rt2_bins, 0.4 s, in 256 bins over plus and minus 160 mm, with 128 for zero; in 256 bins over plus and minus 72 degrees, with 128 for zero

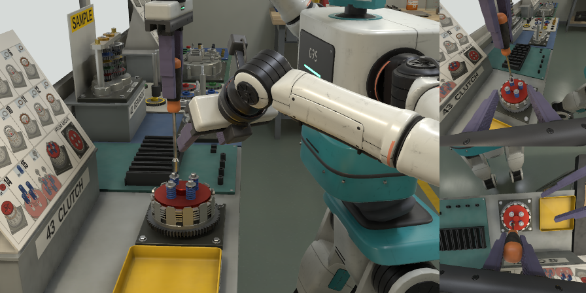R 426 8 283, 0 0 -100, 40 92 0, 29. L 384 131 224, 22 -77 -60, -96 -28 0, 65. Base. Camera 484 970 549, -14 -92 -37, -99 15 0

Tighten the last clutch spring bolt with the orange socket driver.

0 125 135 128 128 128 196 255 128 128 128 128 128 128 126 128 128 128
